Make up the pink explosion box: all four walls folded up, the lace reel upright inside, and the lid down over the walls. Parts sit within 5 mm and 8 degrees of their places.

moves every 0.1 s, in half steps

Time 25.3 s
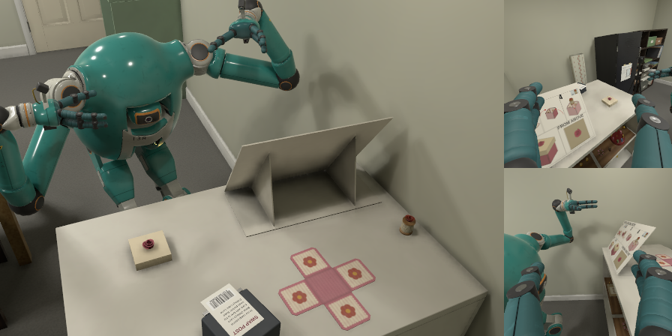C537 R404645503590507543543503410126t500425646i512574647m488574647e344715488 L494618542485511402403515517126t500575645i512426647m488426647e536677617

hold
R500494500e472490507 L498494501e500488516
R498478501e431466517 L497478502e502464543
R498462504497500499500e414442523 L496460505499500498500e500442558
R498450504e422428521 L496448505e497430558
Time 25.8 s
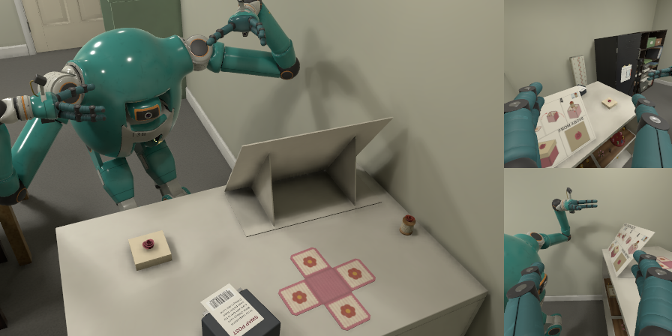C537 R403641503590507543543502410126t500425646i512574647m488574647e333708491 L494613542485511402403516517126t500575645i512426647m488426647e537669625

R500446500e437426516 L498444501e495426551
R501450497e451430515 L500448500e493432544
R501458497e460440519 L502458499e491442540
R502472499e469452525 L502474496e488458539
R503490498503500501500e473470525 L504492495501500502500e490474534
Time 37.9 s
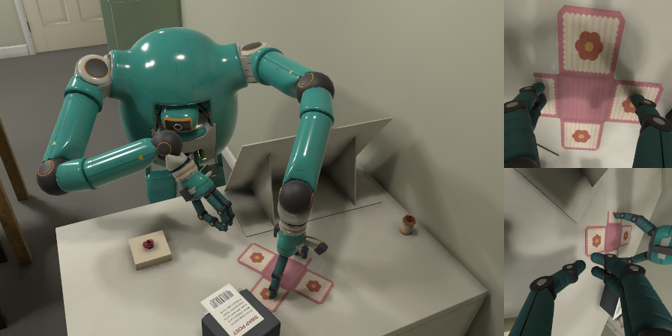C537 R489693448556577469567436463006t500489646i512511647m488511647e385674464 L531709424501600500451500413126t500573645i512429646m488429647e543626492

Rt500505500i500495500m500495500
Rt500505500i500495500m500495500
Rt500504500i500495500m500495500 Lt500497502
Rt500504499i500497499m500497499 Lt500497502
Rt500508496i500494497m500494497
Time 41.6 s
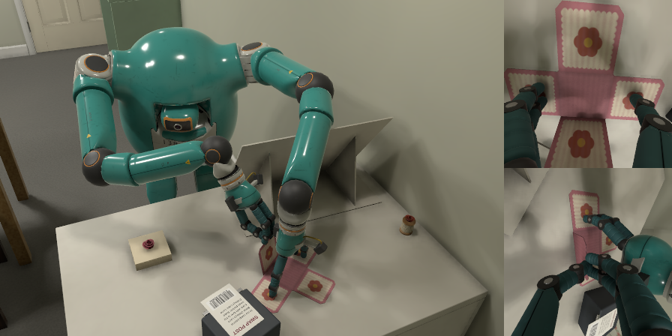C537 R515691436549581470569442457000t500498644i512505646m488505646e415665464 L531708424501600501451501413125t500572645i512429646m488430647e543626492

R503506498t500506497i500493497m500493497 L508480505t500488500i500513500m500511499
R507506496t500510495i500491495m500491495 L519454509498492501500t500488500
R507504496t500508496i500492496m500492496 L539442519496462505500t500490500i500512500m500510499
R509504495501500502500t500504499i500495498m500495498 L554452533497430511500t500494500i500512500m500511500e552450546
R518502487504500507500t500502500i500497499m500497499 L563456540496414514500t500495500i500512500m500512500
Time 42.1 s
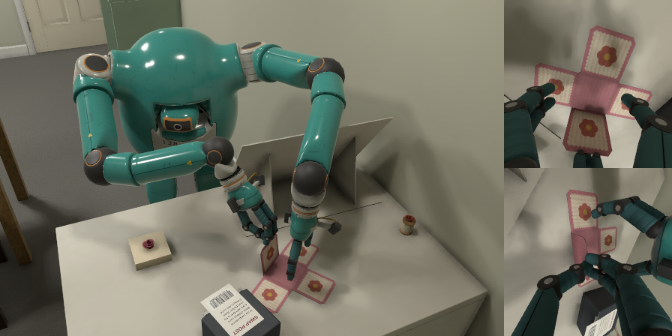C537 R516691435549581470569442457000t500499643i512504646m488504646e416665464 L536700427499600499468499405098t500559646i512444647m488443646e551617499

R528502481507500512500 L560458539496412514500t500495500i500512500m500512500
R537508476509500516500 L557464538496414514500t500493500i500512500m500512500
R542512473513500518500 L554462536495420512500t500492500i500512500m500512500
R542518473512500516500 L553462534495422512500t500491500i500512500m500512500e550480566
R539526475507500512500 L553464534495422512500t500491500i500512500m500512500e554496568
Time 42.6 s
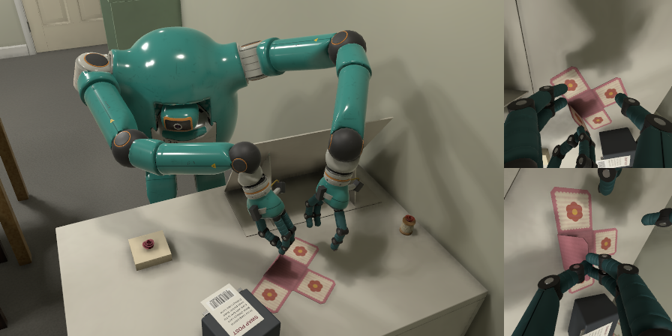C537 R526693429538590477576456453000t500498644i512505646m488505646e435653470 L553688439491599487552494415067t500548646i512464647m488463647e565607517

R532532479499500503500 L544472527497436511500t500491500i500511500m500512500
R525534483490500487500 L523484515499468505500t500491500i500505500m500505500
R516540484483502475500t500501499i500497499m500497499 L504496502501492502500t500488500i500505500m500505500
R509546488480502470500t500502499 Lt500488500m500504500
R507536496485500474500i500496498m500496498 Lt500495500i500501500m500501500
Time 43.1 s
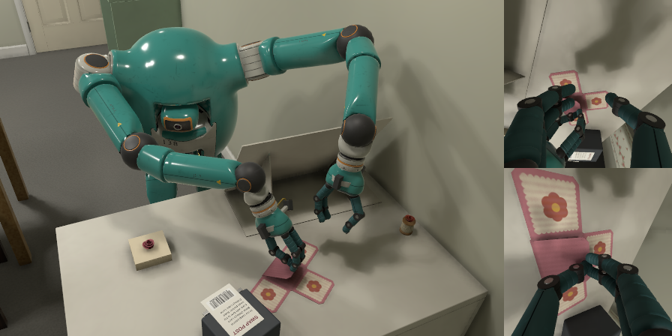C537 R532702424548582469570443457000t500498644i512505646m488505646e435661472 L558684442490598483574496433041t500532646i512475647m488474647e570607524

R505520501492498486500t500504498i500495498m500495498 Lt500496499i500505499m500506499
L501500502t500497500i500501500m500501500
R500502500t500505498i500494498m500494498 Lt500496499i500502499m500502499
Rt500506497i500494497m500494497 Lt500491498i500505499m500505499
Lt500499500i500499500m500500501
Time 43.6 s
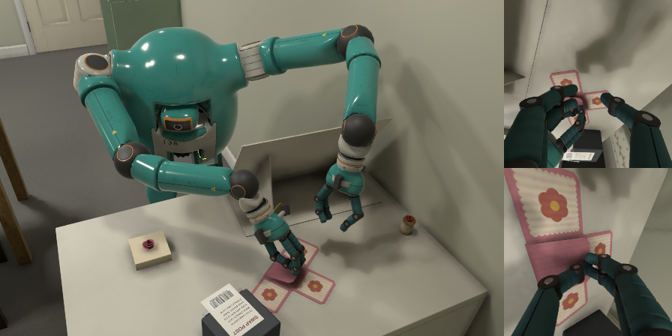C537 R533704424554578467566437460000t500498644i512504646m488504646e432665471 L558684443490598483574496433033t500527645i512477646m488477646e570607524

Rt500505498i500495498m500495498 Lt500500501m500498501
Rt500502499i500497499m500497499 Li500496501
Rt500499501i500499500m500499500
Rt500498501i500500499m500500499
Ri500500499m500500499
hold
Rt500499500i500498500m500498500
hold
hold
hold
Ri500499499m500499499
hold
hold
Ri500498499m500498499
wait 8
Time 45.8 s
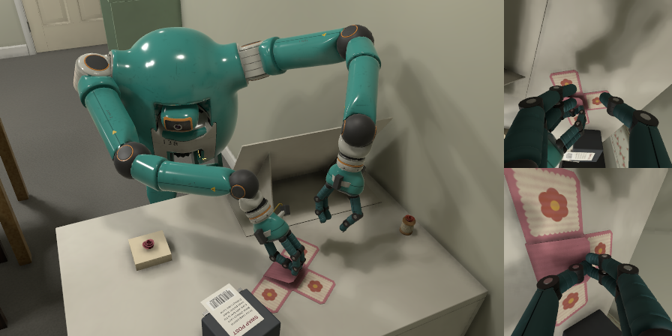C537 R533704424554578467566437460000t500497644i512505646m488505646e432665471 L558684443490598483574496433033t500526646i512476647m488476647e570607524

R500492500503500505500
R497474502510502517500
R490458506518502527500m500499500
R484452512520500530500i500499500
R476458519515498521500
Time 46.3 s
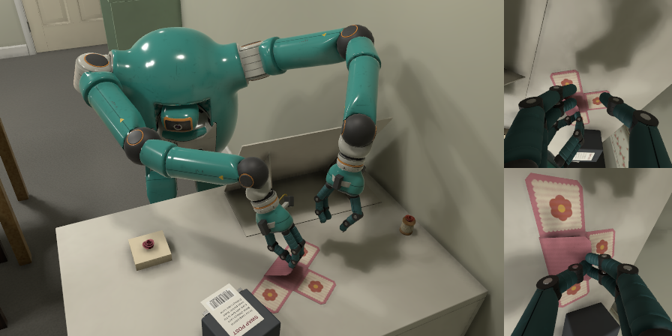C537 R530698426539589475575454453000t500497644i512505646m488505647e440653474 L558684443490598483574496433033t500526646i512476647m488476647e570607524

R468464524505500509500m500499499e468488477
R458472523498500497500
R455482526494500490500
R460488526492500486500i500499499 L492500498502498499500
R472482519491500484500 L462500487505494497500
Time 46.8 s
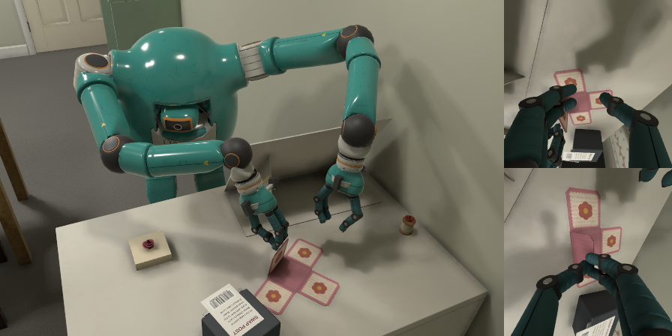C537 R520691432542587474574451455000t500497644i512505647m488505646e425658465 L558684443490598484574496433033t500526646i512476647m488476647e570607523

R476478514491500484500 L429500474510488494500
R452486528491500484500 L407500469512486493500
R424498545492498486500 L402500467515484494500
R409506551494496490500 L399500467515484494500
R407512548496496493500e396534501 L405502468513486495500
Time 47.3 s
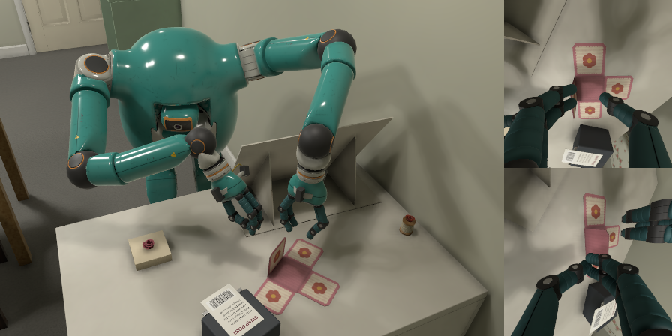C537 R505688441553578468567438460000t500497644i512505646m488505646e403668462 L535684434497600494582499443033t500526646i512476647m488476647e554605507

R408518545498496497500e399528506 L425502475511488496500
R418518542499496498500e409524512 L446500483507490496500
R450512525499496498500 L472500491503496498500
L491498496
hold
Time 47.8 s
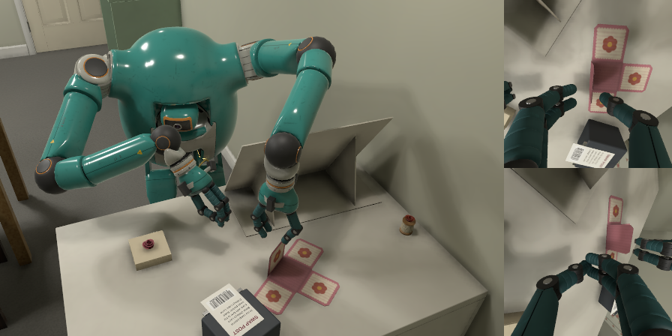C537 R488691449556576468566435463000t500497644i512505646m488505646e384673464 L522684430501600500586499449033t500526646i512476647m488476647e542606499

hold
hold
L502504499501500502500t500499500i500501500m500501500
L511520496505500509500t500495500i500505500m500505500
L521540492509502516500t500494500
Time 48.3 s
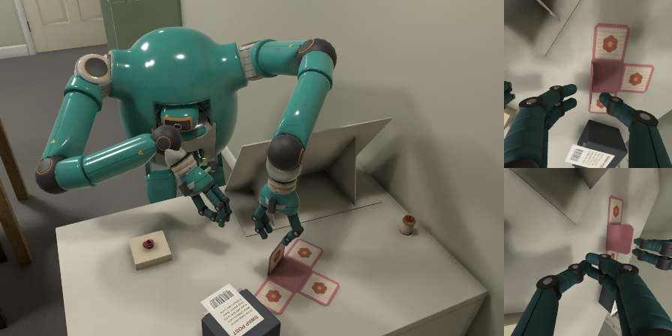C537 R488691449556576468567435463000t500497644i512505646m488505646e385672464 L523686429498600501586503448031t500524646i512477647m488477647e543608498

L516548495507502512500t500495500i500505500m500505500
L503544501t500495500i500505500m500505500
L497530502t500495500i500505500m500505500
L498518501t500495500i500505500m500505500
L500508500t500495500i500505500m500505500
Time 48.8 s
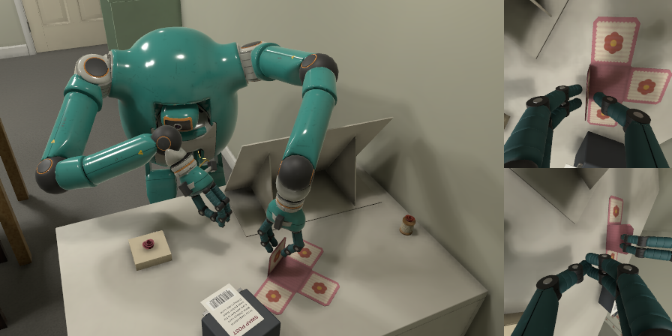C537 R488691449556576468567435463000t500497644i512505646m488505646e385672464 L525695429493600504585509448016t500517646i512484647m488484647e544615496

Lt500495500i500505500m500505500
Lt500495500i500505500m500506500
Lt500495500i500505500m500506500
Lt500495500i500505500m500506500
L499500503500504500500t500495500i500505500m500506500
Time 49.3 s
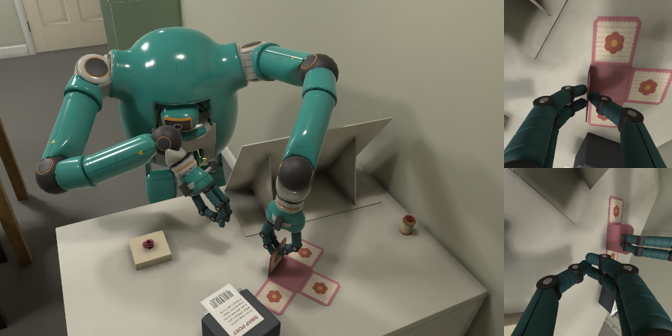C537 R488691449556576468567435463000t500497644i512505646m488505646e385672464 L525696429493600504585509448002t500510646i512491647m488491647e544615496

L499500510499526498500t500499499i500501499m500502499
L500500519497552495500t500493496i500504497m500505497
L504500523495568496500t500488493i500509495m500509495e514486512
L507498524494576497500t500484492i500512495m500511495e519486517
L512498521494578497500m500511495e524488521
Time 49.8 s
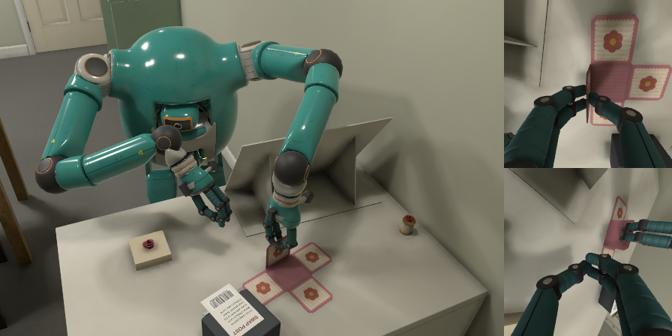C537 R488691449556576468567435463000t500497644i512505646m488505646e385672464 L526695434498600504552504414000t500507645i512493646m488494646e548613499

L516502519494576497500t500486493
R500496500500500500500 L516496511492576498500
L518502510493576500500
L521500504492576502500
L522500501492574502500
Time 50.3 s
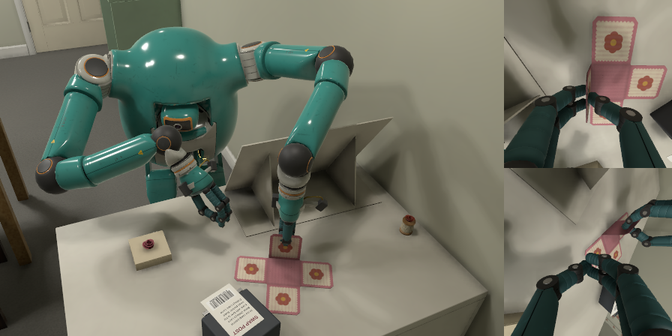C537 R488691449556576468567435463000t500497644i512505646m488505646e385672464 L530696437500600499490499400000t500507645i512493646m488494646e555613504

L518500499494562501500
L512502497496544500500
L505502497498524501500
L502502499498510501500
L502504499e497496499
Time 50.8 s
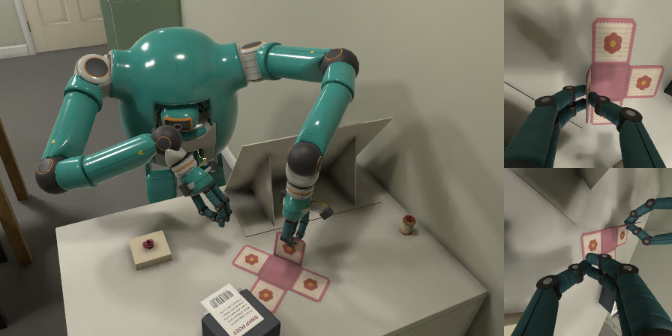C537 R488691449556576468567435463000t500497644i512505646m488505646e385672464 L533696437497600496450495413000t500507645i512493646m488494646e559616506

L502508499
L500508500
hold
hold
R512530488500498500500
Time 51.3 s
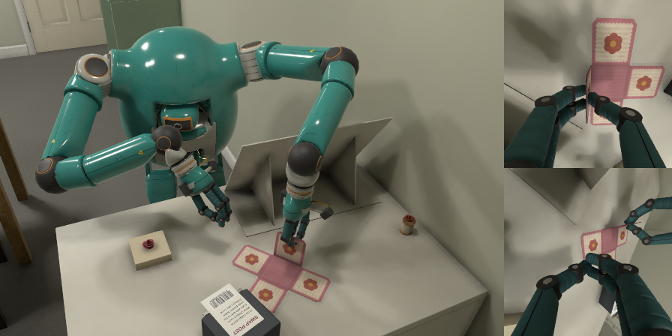C537 R488691449556576468567435463000t500497644i512505646m488505646e385672464 L533696437497600495450494414000t500506644i512493646m488494646e558615506

R523558480
R527570475501498502500
R528564477500496500500
R522556482
R516544488
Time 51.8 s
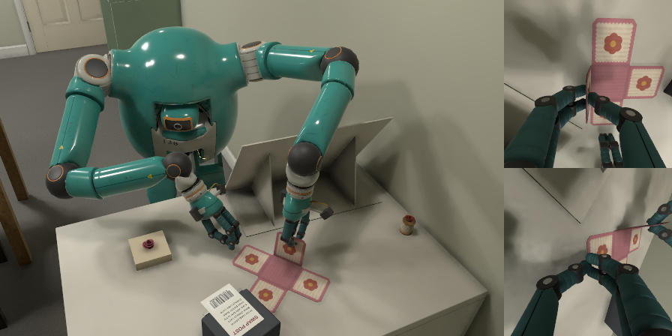C537 R495707444557577470568436464000t500497644i512505646m488505646e389679467 L533696437497600495450494414000t500506644i512493646m488494646e559615506

R514522489500500500500
R516508491m500498500
R516504491t500502499i500497499m500497499
R514502492t500506497i500493497m500493497
R509496495t500509495i500491496m500491496
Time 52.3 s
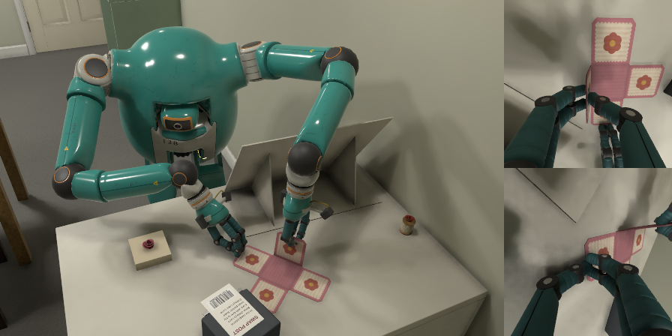C537 R498709442557577470568436464000t500498644i512505646m488505646e392680467 L533696437498600495450494414000t500506644i512493646m488494646e558615506

R508490498
R508484498
R508478498
R510470497t500509495i500494497m500494497 Lt500488494i500512494
R514462496
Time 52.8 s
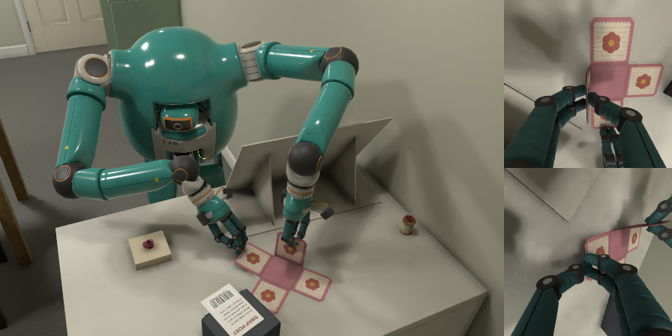C537 R499705441556577470568436464000t500498643i512503646m488503646e393678466 L534696436498600495450494414000t500506644i512492646m488494646e559615506

R521458492500500500500t500508495
R528458488502500503500
R535458481503500505500
R541464478506500506500t500509496
R546472475507500508500i500493497m500493497
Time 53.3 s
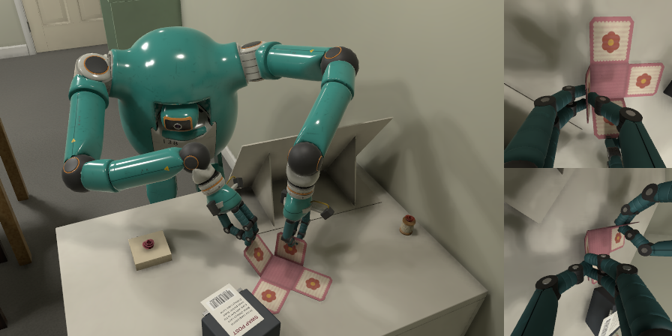C537 R506694438554579472570439463000t500498643i512503646m488503646e403669463 L534696437498600495450494414000t500506644i512492646m488494646e559615506

R544482476504500507500
R530494484503500505500t500509496
Rt500506498i500494498m500494498
Rt500502500i500497499m500497499
hold
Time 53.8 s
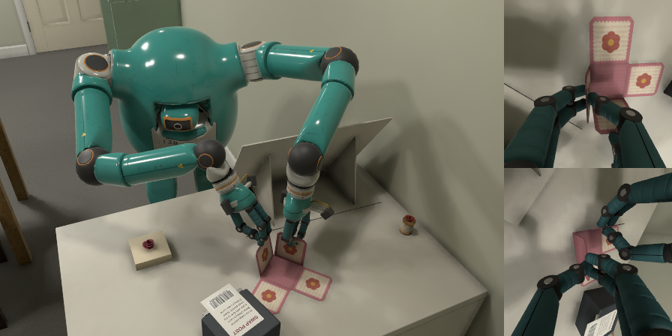C537 R512691435551582474572442462000t500499643i512504646m488504646e411664463 L534696437498600495450494414000t500506644i512492646m488494646e559615506

Lt500491496i500510496m500508496
R502506496 L498506501t500497499i500503499m500503499
R506506494 L498504501t500501500i500499500m500499500
R507506496 L498502501t500502500i500498500m500498500
Lt500503500i500497500m500497500
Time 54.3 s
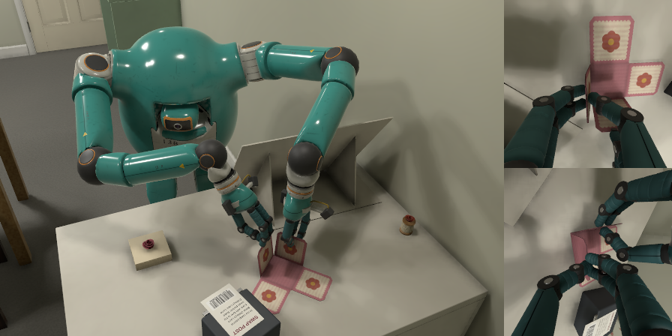C537 R513691434551582473572442462000t500498644i512504646m488504646e412664463 L533696437498600495450495414000t500509645i512490646m488492646e559615506

R503508498 L498496501t500504500i500496500m500496500
L500486500t500513500i500488500m500487500
R503508498 L504466502t500515500i500487500m500485500
L505452504
R502508496 L503446505
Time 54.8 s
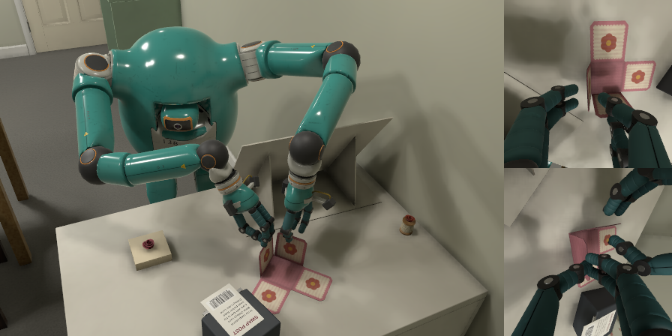C537 R514691434551582473572442462000t500498644i512504646m488505646e413664463 L534688438497600495450494414029t500524645i512477646m488477646e559612508

R504506495 L506452506502494499500
R512506493504500507500 L523470507500460504500
R522506487507500512500 L541490511500424512500
R536510479508500518500 L549500515499410514500e530490538
R545514474510500522500 L547502517499412514500e526488536
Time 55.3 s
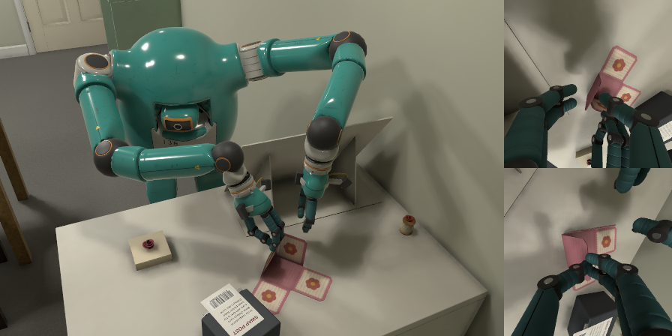C537 R521691430544587478577451460000t500498644i512505646m488505647e422659465 L542683441493599491502492400032t500525645i512476646m488476646e564608515

R545522474511500519500 L546500515501412513500e525492534
R541530476507502512500t500503499 L545498513501410513500e524492537
R534534482499502498500 L546502515498406513500e522490538
R524536486488500484500t500502500i500497499m500497499 L547500517498406513500
R516540488482500473500 L535498512499432510500
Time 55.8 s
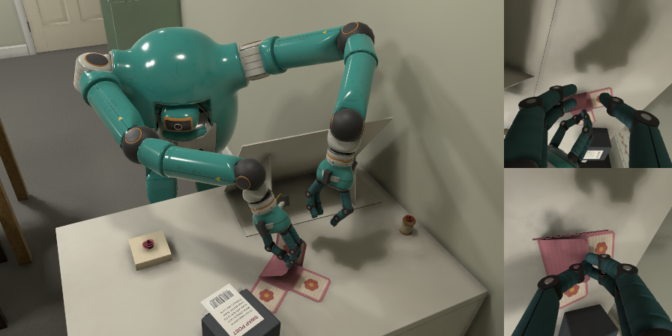C537 R529699426542588478578453459000t500498644i512504646m488504646e438654472 L553683445492598483571494430032t500525645i512476646m488476646e570606525

R509546492481500467500t500502499 L514500504500470504500
R505534497488500475500t500500499i500497499m500497499 L502502499
hold
R503504501t500503499i500495498m500495498
Rt500505498i500493497m500493497
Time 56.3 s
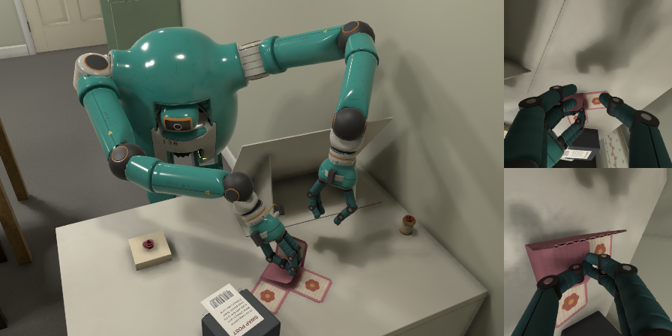C537 R531705425556578471569437464000t500498644i512504647m488504647e429665470 L555683446492598482580496440032t500525645i512476646m488476646e571606527

Rt500506498
Rt500504498i500495497m500495497
Rt500501500i500497499m500497499
Rt500498501i500499500m500499500
Ri500499500
Rt500497501i500499499m500499499
Ri500499499m500499499
Rt500498500i500498499m500498499
hold
Rt500499500
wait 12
Rm500499499
Ri500499499
R497488499506500510500
R494470501513500522500t500498501
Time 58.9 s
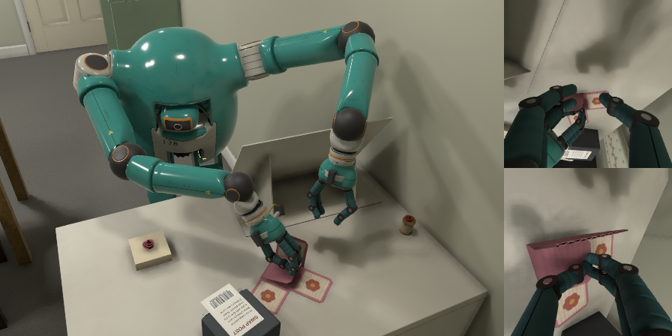C537 R531705425555578471569438463000t500498643i512505646m488505646e430664470 L555683445492598482580496440032t500525645i512476646m488476646e571606526

R489454509516500530500i500499500
R480452514516500530500m500499500
R471458517511500519500
R459464522503500505500e449496469
R451476524496500493500e415522457
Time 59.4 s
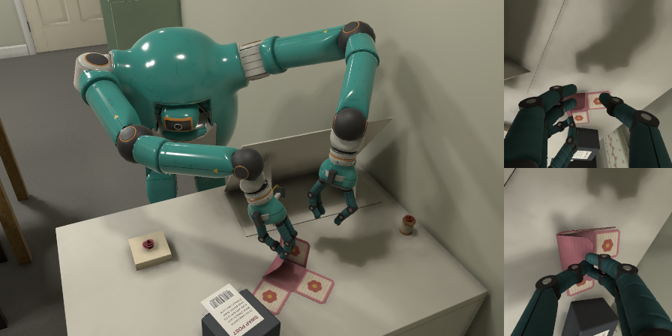C537 R524693428538590480580457458000t500496644i512504646m488504646e433652469 L555683446492598482580496440032t500525645i512476646m488476646e571606527

R452486526495500487500
R464484521493500483500 L479500492504496500500
R478480513493500483500 L446504476510490497500
R466480518491500484500 L420504463513488495500
R438492532492500486500 L407506460513486495500
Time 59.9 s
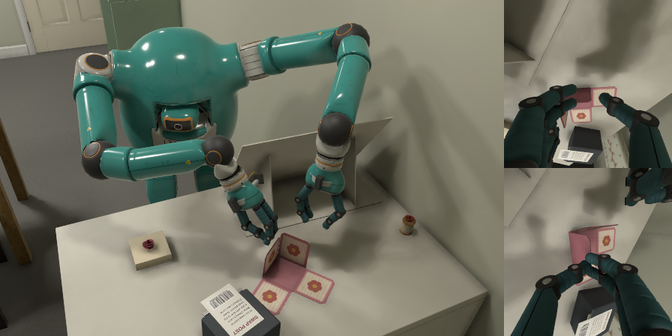C537 R514688434550583473573444462000t500496644i512504646m488504646e414660462 L545683441495599488583497445032t500525645i512476646m488476646e564605518

R418502546495500487500 L403506457514484496500
R415508552497502490500 L403504457516484495500e411504424
R418514553497504495500 L416504464513486495500e416506436
R419518552498504497500 L437504472509490495500e433508453
R440514540 L462504483506494499500
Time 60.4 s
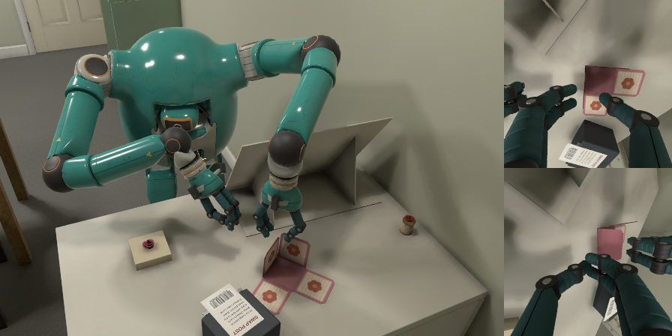C537 R492690446556577469567436462000t500496644i512504646m488504646e388670463 L523684430500600499590499456032t500525645i512476646m488476646e544606500

R472506519 L483500491
L499502498500498500500
hold
L500500500
hold
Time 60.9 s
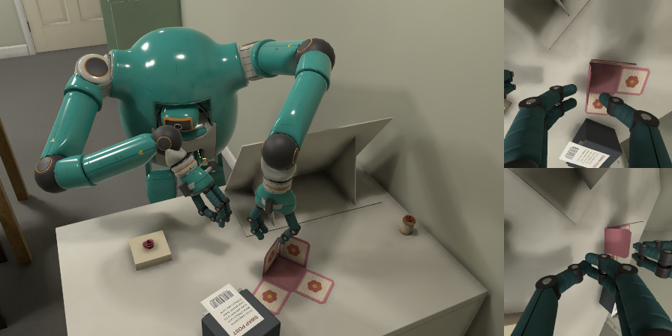C537 R488691449556577469567436462000t500496644i512504646m488504646e385671463 L521684429500600500591500458032t500525645i512476646m488476646e541607498

hold
L504512500503506505500t500497500i500504500m500504500
L510532497508512514500
L511546496508510514500t500497500i500504500m500504500
L504546500t500497500i500504500m500504500
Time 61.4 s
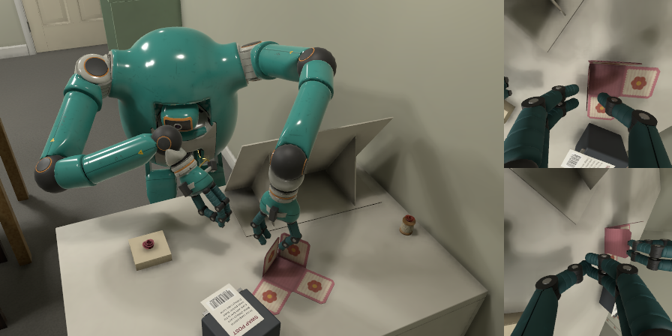C537 R488691449556577469567436462000t500496644i512504646m488504646e385671463 L522689429494600504588507453027t500523645i512479646m488479646e543613496

L497536502499502503500t500497500i500504500m500504500
L497524502t500497500i500504500m500504500
L498510501500500500500t500497500i500504500m500504500
Lt500497501i500504500m500504500
Lt500497501i500504500m500504500
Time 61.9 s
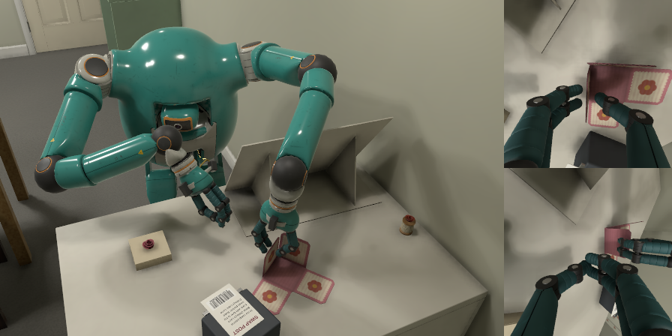C537 R488691449556577469567436462000t500496644i512504646m488504646e385671463 L521695429492600504587509452016t500518645i512485646m488485646e543615495

Rt500501500 L500500500t500496500i500504500m500504500
Lt500495500i500504500m500504500
Lt500495500i500504500m500504500
L501500506499518498500t500496500i500504500m500504500
L503500517496544498500t500495500i500504500m500505500
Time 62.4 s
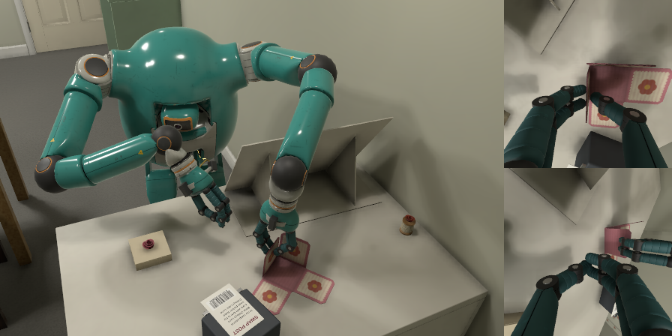C537 R488691449556577469567436462000t500497644i512504647m488504646e385671463 L521696430493600505585508448004t500512645i512490646m488490646e544615496

Rt500499500 L506498522495566496500t500495500i500505500m500505500
L511498523495576496500t500495500i500505500m500504500
L515500521494578497500t500497499i500502499m500502499
Rt500501500 L521500520492580498500t500491495i500506496m500506496e527492519
L524500516492580498500t500486492i500510494m500511494
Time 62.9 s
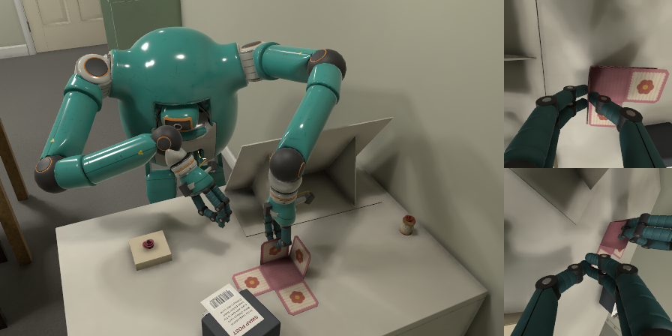C537 R488691449556577469567436462000t500496644i512504647m488504646e385671463 L525696435499600502533502406000t500508646i512493646m488493646e550613500

Rm500499499 L525498511492580498500t500486492i500511495
L526500505493580500500t500486493i500511495m500512495
L529500502492578502500
L525502499494568501500
L519502496496554500500
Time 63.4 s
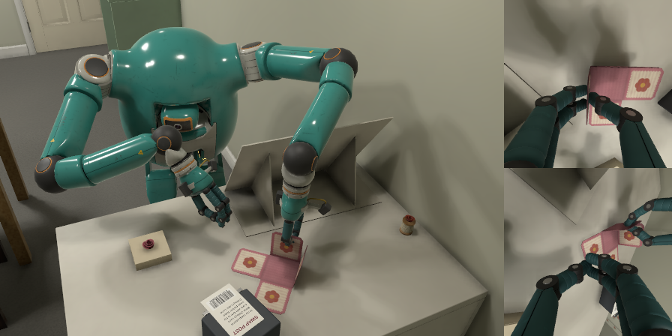C537 R488691449556577469567436462000t500497644i512504647m488505646e385671463 L532696437499600497464496407000t500507645i512494646m488494646e558615505

Rt500499500 L511502496497534502500
L505502497498516501500
hold
Rt500501500 L498506501
L500508500
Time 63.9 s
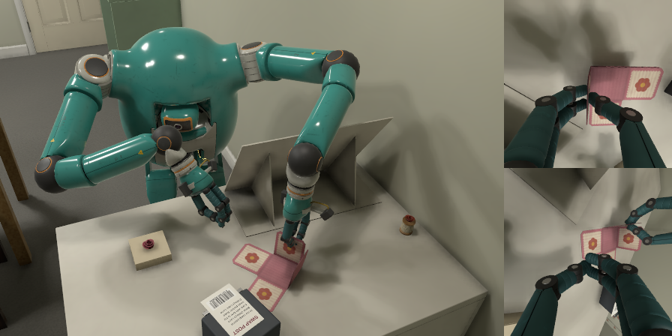C537 R488691449556577469567436462000t500496644i512504647m488504646e385671463 L533696436498600496449495414000t500507645i512494646m488494646e559617506

hold
hold
R514530492 L501504502498500501500
R526558485499500498500t500500499 L502504503497500502500
R532570483t500499500 L503506505
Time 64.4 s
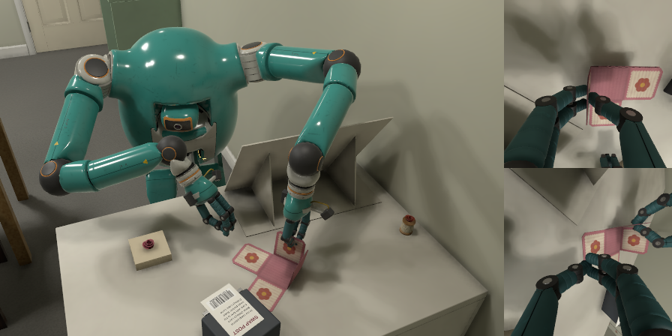C537 R491697447556577469567436462000t500497644i512504647m488505646e386674465 L534696437497600494449493414000t500507645i512494646m488494646e560617507

R530566484t500499500 L503504505497498502500e506494506
R525556488t500501500
R517542490t500501500
R513524490i500499499 L500504500
R516508491
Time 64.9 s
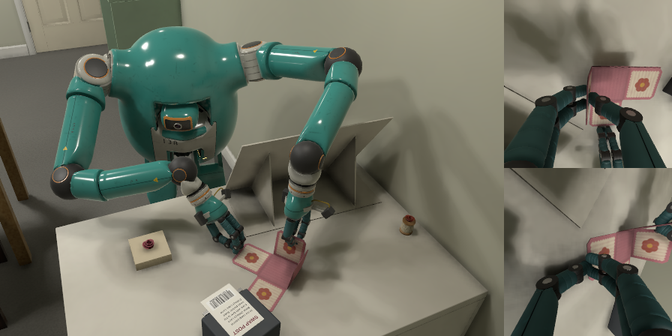C537 R498709444557576468566435462000t500497643i512505646m488505646e391680467 L534697437496600492449491414000t500507645i512494646m488494646e561616508

R516504491t500501499i500497498m500497499
R514502492t500505498i500495498m500495498
R510496494t500502499i500497499m500497499
R508490498
R508484498t500503499
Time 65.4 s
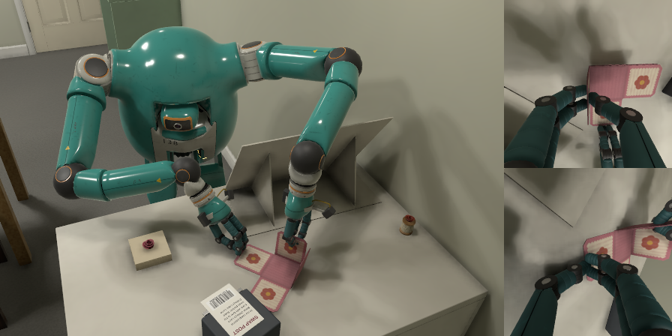C537 R499709443556577468567436462000t500496644i512504646m488504646e393679467 L534696437496600492450491414000t500507645i512493646m488495646e561616508

R508478498
R511468498
R516462495
R523458491500498500500
R528458488502498503500
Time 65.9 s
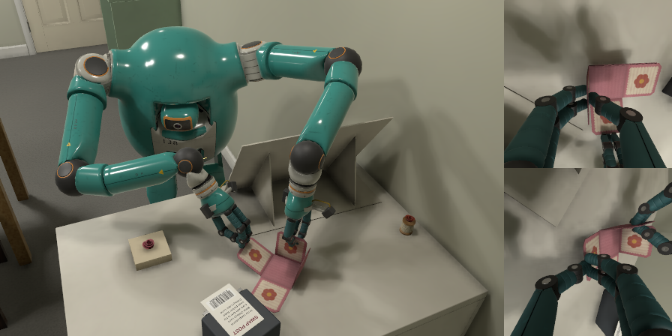C537 R502700441556577469567436463000t500496644i512504646m488504646e396675465 L534696437496600492450491414000t500507645i512493646m488495646e561616508

R535458481503500505500
R541464478504500507500t500504499i500497499m500497499 L497506502
R546472475506500506500t500505498i500496498m500496498
R546482475506500506500t500505498i500495498m500495498
R529492483503500505500t500506497i500494497m500494497
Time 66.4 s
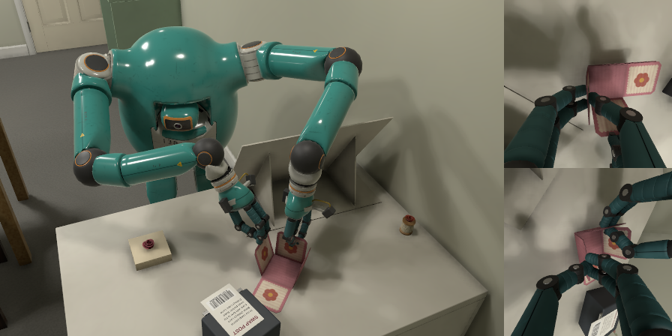C537 R512691436551581472571442461000t500498643i512504646m488504646e410665463 L534696437496600492450491414000t500507645i512493646m488495646e561616508

Rt500503499i500496498m500496498
Rt500502500m500496499
hold
Rt500503500 Lt500490495i500510496m500508496
R504506495t500502500 L498504501t500496499i500503499m500503499
